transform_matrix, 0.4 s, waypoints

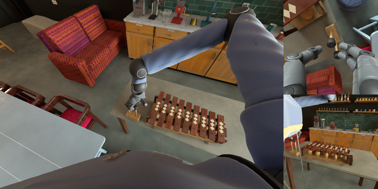R 513 68 256, 14 13 -98, -66 75 1, 47, tips 0 -36 177, 15 34 178, -15 34 178. Base. Camera 130 0 928, 57 3 -82, 5 -100 0
matrix: -0.737 -0.661 0.141 0.513 -0.648 0.750 0.132 0.068 -0.193 0.006 -0.981 0.256; gripper: 0.047; thumb: 0.000 -0.036 0.177; index: 0.015 0.034 0.178; middle: -0.015 0.034 0.178
base: 0.000 0.000 0.000

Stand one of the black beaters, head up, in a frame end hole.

matrix: -0.735 -0.661 0.150 0.513 -0.647 0.751 0.135 0.066 -0.202 0.003 -0.979 0.213; thumb: 0.000 -0.035 0.176; index: 0.015 0.034 0.179
